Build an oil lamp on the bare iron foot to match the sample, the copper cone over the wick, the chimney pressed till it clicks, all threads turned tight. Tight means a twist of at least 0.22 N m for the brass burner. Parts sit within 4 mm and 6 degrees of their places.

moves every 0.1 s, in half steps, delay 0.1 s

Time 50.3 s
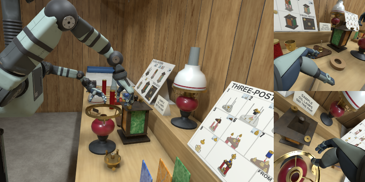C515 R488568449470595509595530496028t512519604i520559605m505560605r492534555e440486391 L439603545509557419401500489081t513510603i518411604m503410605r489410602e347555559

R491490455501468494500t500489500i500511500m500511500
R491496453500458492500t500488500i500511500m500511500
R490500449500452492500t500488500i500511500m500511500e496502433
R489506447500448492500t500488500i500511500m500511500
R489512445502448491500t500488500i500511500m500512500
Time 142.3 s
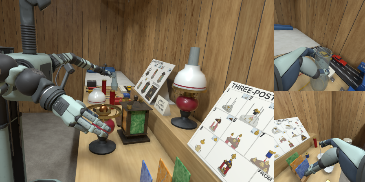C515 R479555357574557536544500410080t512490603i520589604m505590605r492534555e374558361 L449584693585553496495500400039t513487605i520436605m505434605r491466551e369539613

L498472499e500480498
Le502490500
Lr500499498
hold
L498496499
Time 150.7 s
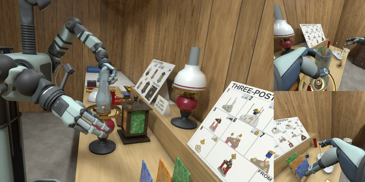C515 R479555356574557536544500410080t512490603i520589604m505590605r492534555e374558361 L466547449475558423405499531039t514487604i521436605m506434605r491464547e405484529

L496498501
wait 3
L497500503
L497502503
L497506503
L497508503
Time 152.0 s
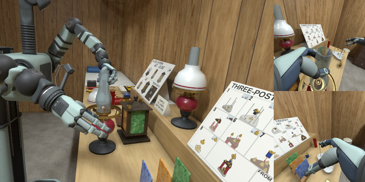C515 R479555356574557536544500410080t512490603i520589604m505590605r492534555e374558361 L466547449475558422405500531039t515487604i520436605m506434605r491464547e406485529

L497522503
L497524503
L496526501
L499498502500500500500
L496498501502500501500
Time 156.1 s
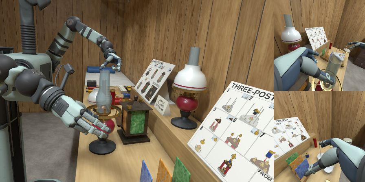C515 R479555356574557536544500410080t512490603i520589604m505590605r492534555e374558361 L470535462474559423405499531059t512510603i513414605m505463568r491466555e402481539

Lm500500496
L501498504500498500500
L518500508500496500500
L539504517500492500500
L554512538500482500500
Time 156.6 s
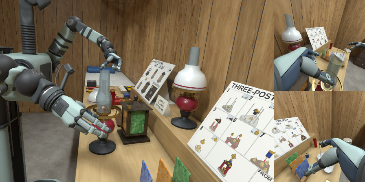C515 R479555356574557536544500410080t512490603i520589604m505590605r492534555e374558361 L473536463476559423404499529059t512510603i513415605m505463563r491466555e404483539

L560520562501472498500
L549528585501458498500
L533534601502448500500
L514536608504444499500
L500538609504444499500e458476489
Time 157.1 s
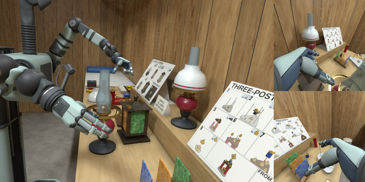C515 R479555356574557536544500410080t512490603i520589604m505590605r492534555e374559361 L486543482503560420400499496059t512510603i513415605m505463563r491466555e401480542

L491538609504442499500
L485538609504442501500
L478538606504442501500
L472540607502442501500
L468540605503442503500
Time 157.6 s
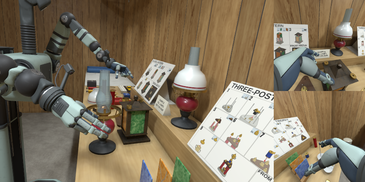C515 R479555356574557536544500410080t512490603i520589604m505590605r492534555e374558361 L484553511541563434415500447059t512510603i513415605m505463563r491466555e391476536

L465540603503442503500e491500455
L461538602503442503500e504504474
L458538601501442504500e515506486
L454538600501442504500e525512492
L452538598501440504500e536516495
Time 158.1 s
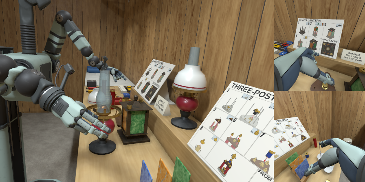C515 R479555356574557536544500410080t512490603i520589604m505590605r492534555e374558361 L475563538566566464453499412059t512510603i513415605m505463563r491466555e392476531

L451536594501440504500e543520500
L448536593501442504500e545524497
L444538594501442504500e545528489
L442538592501442504500
L440536591499440504500
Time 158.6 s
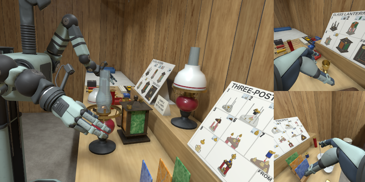C515 R479555356574557536544500410080t512490603i520589604m505590605r492534555e374558361 L462573564573568502503500400059t512510603i513415605m505463563r491466555e402482531

L437536589499440504500
L435534588499442502500
L432534586499442502500
L430532585497442505500
L425532582497444505500
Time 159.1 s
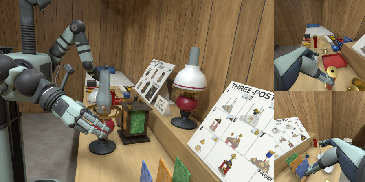C515 R479555356574557536544500410080t512490603i520589604m505590605r492534555e374558361 L445582588560571537553500415059t512510603i513415605m505463563r491466555e412489536

L418530579497448503500
L413530576499454502500
L419526565499466502500
L428522552498478500500
L445518538500488500500
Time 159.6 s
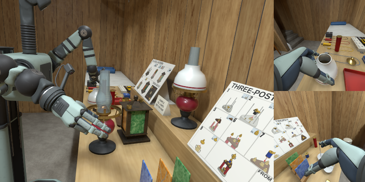C515 R479555356574557536544500410080t512490603i520589604m505590605r492534555e374558361 L424589607539573556582500442059t512510603i513415605m505463563r491466555e416494550

L463516525500494500500
L480510513
hold
hold
hold
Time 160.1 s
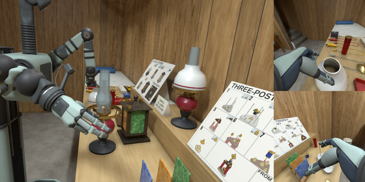C515 R479555356574557536544500410080t512490603i520589604m505590605r492534555e374558361 L417592611537573557584500446059t512510603i513415605m505463563r491466555e417495553

hold
hold
hold
L500500502
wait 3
L500518516
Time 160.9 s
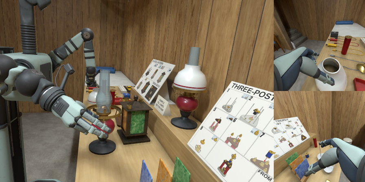C515 R479555356574557536544500410080t512490603i520589604m505590605r492534555e374558361 L417592611537573557584500446059t512510603i513415605m505463563r491466555e417495553

L504534532
L509544539
L515544537
L513538528
L509526519
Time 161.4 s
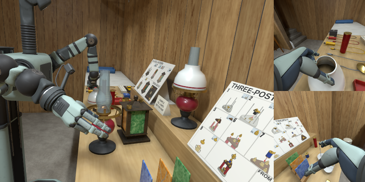C515 R479555356574557536544500410080t512490603i520589604m505590605r492534555e374558361 L420602619537573557584500446059t512510603i513415605m505463563r491466555e423505560

L502512510
hold
hold
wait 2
Lt501497501i500503500
Lt501496501i500505500
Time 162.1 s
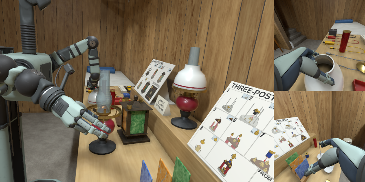C515 R479555356574557536544500410080t512490603i520589604m505590605r492534555e374558361 L421603620537573557584500446058t512510603i513416605m505463563r491466555e424507561

Li500502500
Lt500495500i500497499
Lt500494500
Lt500494500
Lt500494500
